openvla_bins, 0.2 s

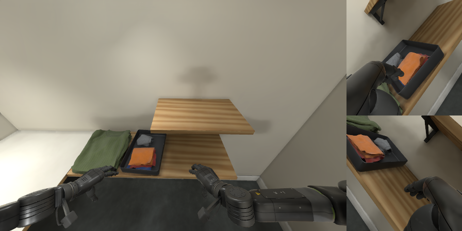R 113 310 532, -10 65 76, -39 -72 57, 96, tips 15 -12 123, 22 105 124, 4 106 126, -13 107 122, -28 104 102. L -303 315 523, 11 66 74, -45 70 -55, 96, tips 15 12 123, 21 -106 124, 4 -106 125, -13 -107 122, -28 -104 102. Base. Head 0 35. Camera 708, 0 -82 -58

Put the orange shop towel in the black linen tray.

done
